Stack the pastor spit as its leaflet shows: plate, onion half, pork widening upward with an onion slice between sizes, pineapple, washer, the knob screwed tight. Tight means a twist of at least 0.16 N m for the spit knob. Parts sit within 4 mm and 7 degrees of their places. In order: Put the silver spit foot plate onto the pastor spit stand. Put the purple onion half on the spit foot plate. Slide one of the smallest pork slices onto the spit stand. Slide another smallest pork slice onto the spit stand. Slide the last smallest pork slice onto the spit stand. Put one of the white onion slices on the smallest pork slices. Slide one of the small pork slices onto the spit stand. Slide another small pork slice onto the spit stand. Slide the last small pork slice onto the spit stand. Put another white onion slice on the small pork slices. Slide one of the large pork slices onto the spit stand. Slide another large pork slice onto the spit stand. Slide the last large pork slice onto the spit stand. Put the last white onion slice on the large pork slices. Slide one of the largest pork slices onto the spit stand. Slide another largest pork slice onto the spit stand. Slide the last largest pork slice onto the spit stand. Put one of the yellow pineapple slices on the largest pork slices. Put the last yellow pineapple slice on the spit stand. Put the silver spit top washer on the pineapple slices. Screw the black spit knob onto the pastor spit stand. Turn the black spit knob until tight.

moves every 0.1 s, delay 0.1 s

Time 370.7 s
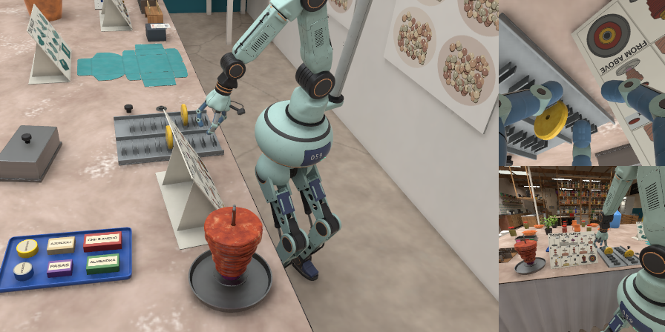C534 R474722639470595497427475437040t500472647i524514647m476514647e555602657

R475510554504512490500
R474510554504512490500
R474510553503511491500
R473510554501510491500
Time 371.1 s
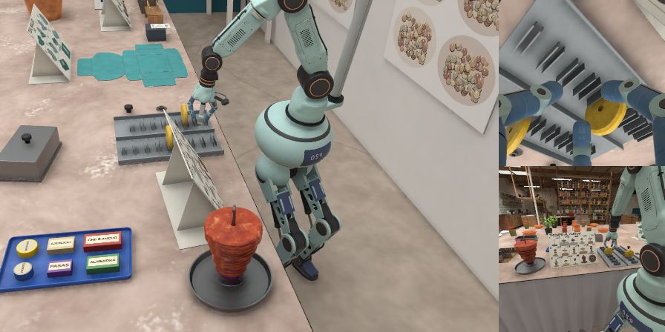C534 R464726663485599505414490450040t500472647i524514647m476514647e540605662

R473510554500510492500
R473510553500509493500
R474509554500508493500
R474509554499508494500
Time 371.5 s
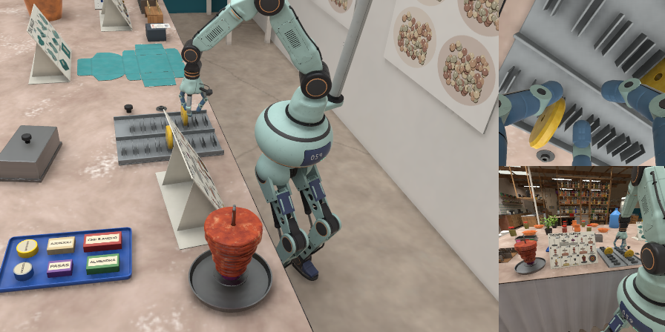C534 R454730686499600505407501462040t500472647i524514647m476514647e524612673

R477508548499507496500
R481507541499505497500
R487505532499503498500
R491503522499502499500
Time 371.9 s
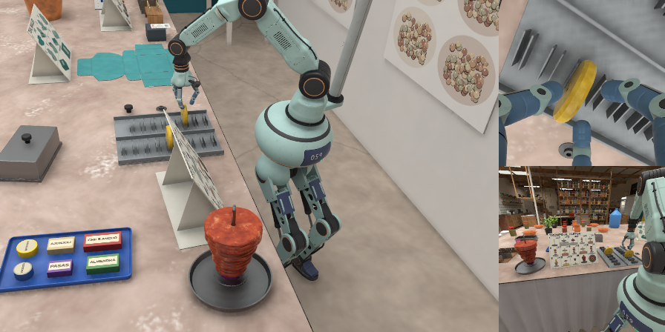C534 R445733707506600502405507471040t500472647i524514647m476514647e511621686

R495502511
R498500503501501500500
hold
hold
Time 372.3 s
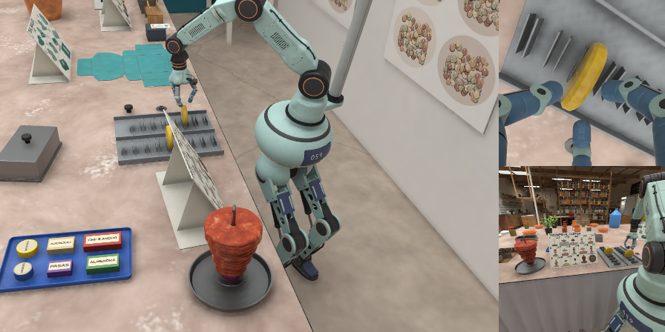C534 R443734711507600502404507473040t500472647i524514647m476514647e509624690

R499512499
R498522499
R498524499
R499519499500499501500
